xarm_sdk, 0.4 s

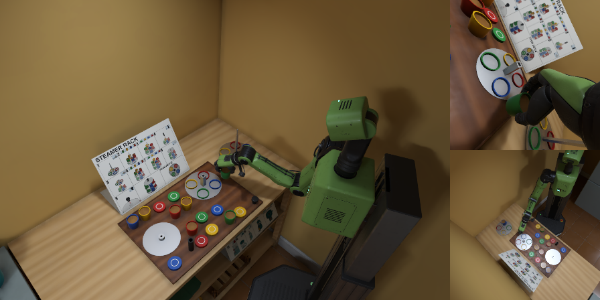R 513 -288 88, 1 -34 -94, 100 5 0, 45, tips 15 17 124, 24 76 126, 6 77 125, -10 42 56. Base. Camera 211 758 1259, 21 -70 -69, -94 -33 4
arm.set_servo_cartesian([513.2, -288.0, 88.4, -179.8, 19.7, 92.9])
arm.set_gripper_position(398)
arm.move_thumb(15.2, 16.7, 124.3)
arm.move_index(24.1, 76.3, 125.5)
arm.move_middle(5.8, 76.9, 125.2)
arm.move_ring(-10.0, 42.4, 55.7)
base.move(0.0, 0.0, 0.0)

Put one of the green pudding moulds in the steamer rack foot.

arm.set_servo_cartesian([514.5, -377.5, 95.8, -179.9, 20.1, 75.6])
arm.set_gripper_position(269)
arm.move_thumb(16.2, 38.0, 120.2)
arm.move_index(22.9, 65.3, 124.0)
arm.move_middle(5.5, 66.2, 122.8)
arm.move_ring(-10.0, 42.0, 56.4)
